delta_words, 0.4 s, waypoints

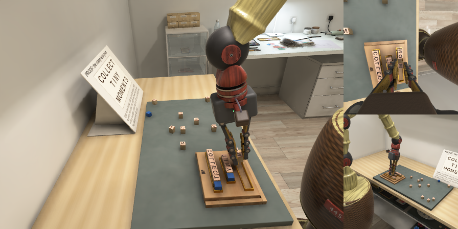R 158 383 415, 20 98 0, 98 -20 1, 15. Camera 472, -2 53 85, 100 5 0

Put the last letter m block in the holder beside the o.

R right 1 down 13 away 5 tipleft 1 close 15
